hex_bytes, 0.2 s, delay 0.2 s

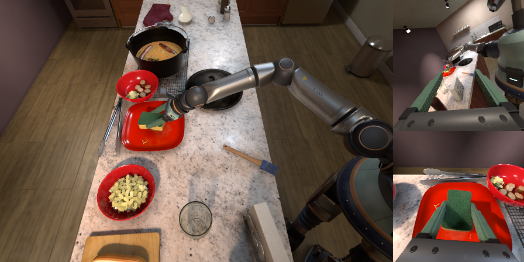R -185 660 506, -78 62 8, 12 2 99, 55. L 416 395 -135, -38 7 92, 87 36 33, 80. Camera 1655, -1 83 56, 100 2 0

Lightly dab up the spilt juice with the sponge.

7DA80681E800800800533800800800800800800000
